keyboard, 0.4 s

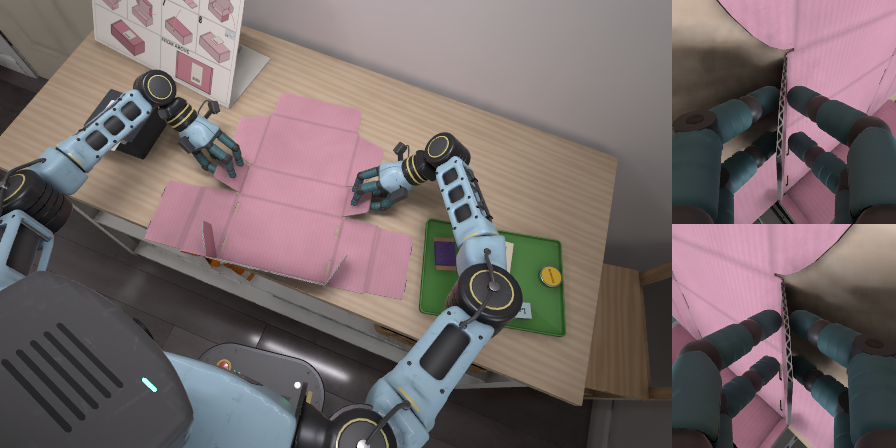R 102 830 408, -68 73 -7, 73 67 -16, 4, tips 19 -9 131, 19 11 131, -19 10 131, -19 -11 131. L -189 830 473, 58 73 -36, 72 -67 -17, 3, tips 19 10 131, 19 -10 131, -19 -10 131, -19 11 131. Base. Camera 862, 5 92 38, 100 -6 0

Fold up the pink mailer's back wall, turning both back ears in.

R> x4 index 0 -1 0 middle 0 4 0 ring 0 5 0 L> x3 index 0 1 0 middle 0 1 -1 ring 0 -5 0
